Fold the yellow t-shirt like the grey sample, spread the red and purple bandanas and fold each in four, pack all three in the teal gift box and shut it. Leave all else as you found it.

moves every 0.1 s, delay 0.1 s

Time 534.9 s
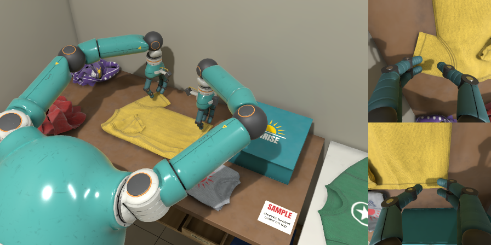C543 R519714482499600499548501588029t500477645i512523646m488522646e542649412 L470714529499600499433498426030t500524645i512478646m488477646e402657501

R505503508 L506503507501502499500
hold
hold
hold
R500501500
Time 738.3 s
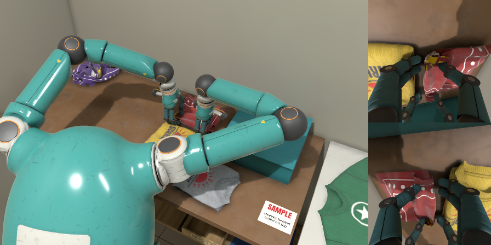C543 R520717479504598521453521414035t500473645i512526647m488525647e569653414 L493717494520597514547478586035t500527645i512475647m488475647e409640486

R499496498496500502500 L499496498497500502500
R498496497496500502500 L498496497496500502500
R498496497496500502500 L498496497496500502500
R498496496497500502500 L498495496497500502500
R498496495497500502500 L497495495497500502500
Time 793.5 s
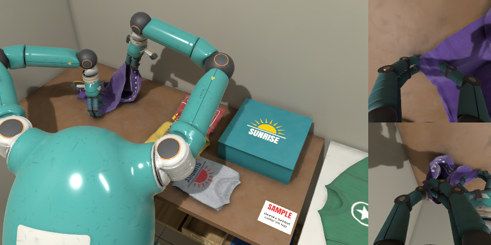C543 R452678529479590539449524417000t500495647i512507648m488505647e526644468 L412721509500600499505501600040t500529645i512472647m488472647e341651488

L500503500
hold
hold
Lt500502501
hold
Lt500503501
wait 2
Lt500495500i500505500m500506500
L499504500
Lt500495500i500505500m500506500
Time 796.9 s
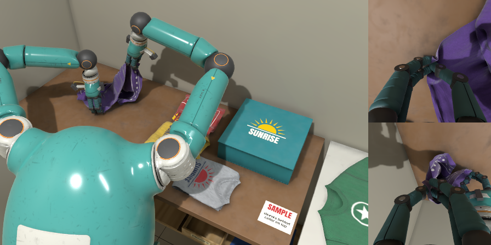C543 R452678528479590539449524417000t500495647i512507648m488505647e526644468 L412721509500600500504500600000t500508645i512497646m488498647e340651488

hold
hold
hold
L500503500
hold
hold
hold
hold
hold
L500504500
hold
hold
L500503500
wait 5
L500501500
hold
L499500500
L499498500
L499495500
L499492501501501500500
L499491501501502500500
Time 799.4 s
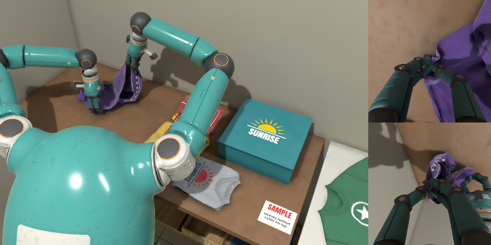C543 R452679529479590539449524417000t500495647i512507648m488505647e526644468 L411720509500600499504501600000t500508645i512497646m488498647e340651488

L498490501500504500500
L497488501500504501500
L497487501500504501500
L498486502500504500500
L498486502500504500500
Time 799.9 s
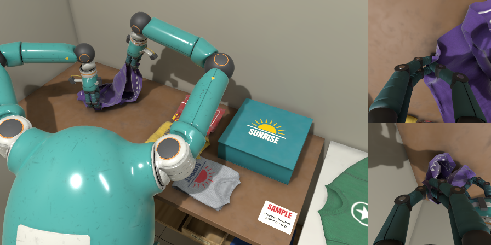C543 R452678529479590539449524417000t500495647i512507648m488505647e526644468 L410714509499600500510500599000t500508645i512497646m488498647e339648487

L497488501500503500500
L498491501500502500500
L499495501
hold
hold
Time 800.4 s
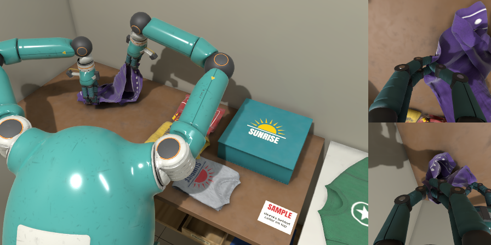C543 R452678529479590539449524417000t500495647i512507648m488505647e526644468 L409708510500600500515500599000t500508645i512497646m488498647e338647486

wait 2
R501498498 L498496501501501500500
R501495496 L496491502501502499500
R502493495501500500500 L494489503501502499500
R503492495 L493488503501502499500
R503492494501500499500 L494487503502502499500
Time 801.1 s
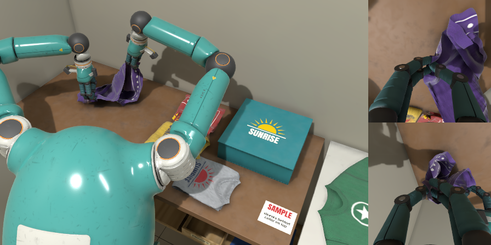C543 R453676527479589540449525418000t500495647i512507648m488505647e527644468 L407705511501600502518498598000t500508645i512497646m488498647e337646484

R503491493 L493486503502502499500
R503490492 L492485503502502499500
R502489491501500500500 L492484504502502499500
R502489490501501499500 L491483504502503498500e492493491
R503489490501501499500 L491481504503503498500
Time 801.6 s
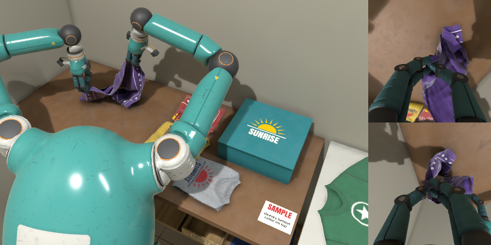C543 R454671523480589542449527418000t500495647i512507648m488505647e529641466 L403696513503600505522494597000t500508645i512497646m488498647e333644481

R502488489501500499500 L490480503503503498500
R502487488501500499500 L490480503503503499500
R502486488501500499500 L490479503503503499500
R501486487502500499500 L491478503503504498500
R501485486 L490478503503504498500
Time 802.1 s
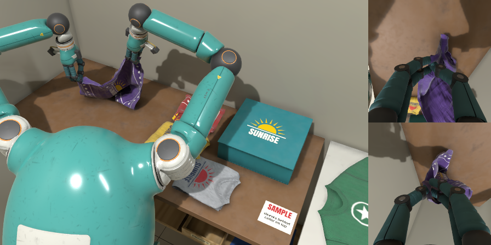C543 R456664517482588544449530419000t500495647i512507648m488505647e530637463 L398685515507599511527488595000t500508645i512497646m488498647e328641476

R501485485501501499500 L490477502503504498500
R500484485e501488492 L491476501503504498500
R499484484501500499500 L492476501503504498500
R499484483502500500500 L492475500504504498500
R498483483 L492475500505504498500
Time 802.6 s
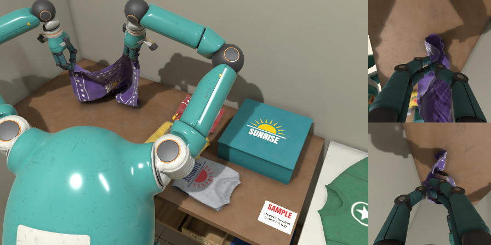C543 R456655508483587546449533420000t500495647i512507648m488505647e531632459 L393672516512598516534481592000t500508645i512497646m488498647e325640472

R498481482501500500500 L491474498505504499500
R497481481 L491472497505505499500e495493490
R496480480 L490471495506505499500
R495479479501500500500 L490471494506505499500
R495479477 L490472493506506499500
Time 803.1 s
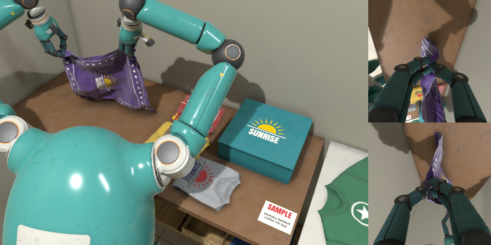C543 R454644498483586548449534421000t500495647i512507648m488505647e530626456 L388656514516595525541471586000t500508645i512497646m488498647e322637467

R495480477501500500500e495484490 L489472492506506499500
R494481477 L489473490506505499500
R493482477501500500500 L490474489506505499500
R492484478 L490477490506505499500
R492486478501500500500 L491479490506505499500
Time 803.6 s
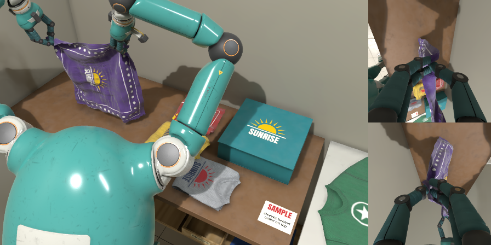C543 R451634485483585550449536422000t500495647i512507648m488505647e527618451 L382641509521592534549460578000t500508645i512497646m488498647e319635462

R492488479 L492482489505505499500
R492490479 L493484488505505499500
R492492481501500501500 L493486489505504499500
R492494482e496491492 L493488489505503500500
R492495482500500501500e496491492 L493490489505503500500
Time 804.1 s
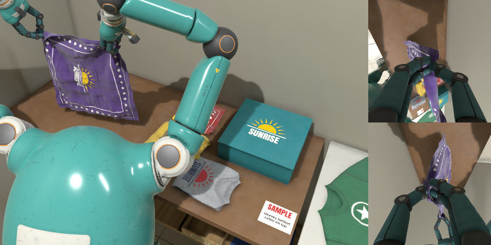C543 R446628474482584551448537422000t500495647i512507648m488505647e523613448 L378632503526588541555452569000t500507645i512497646m488498647e316635458

R492495482501500502500 L494491489504503500500e497504498
R492495483e493497500 L494491489504503500500e498505500
R493495484500499501500e490499505 L494492489504503500500
R492496485500499501500e491497503 L494493489504503500500
R493497485501500501500 L494494489503503500500
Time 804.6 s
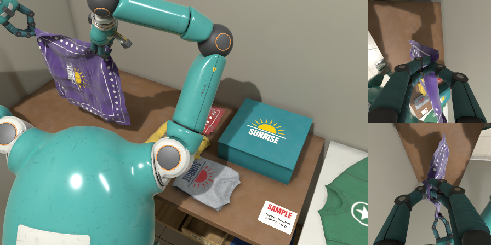C543 R442625464480583552448536422000t500495647i512507648m488505647e519610446 L375627497529584546558446561000t500507645i512497646m488498647e314637456

R493497485501500501500 L494495490503503500500
R494498487 L494495490503502500500
R494499488500500501500 L495496491503502500500
R494499489 L496497491503502500500
R495499490500499501500e494499501 L496498492502502500500e497504498
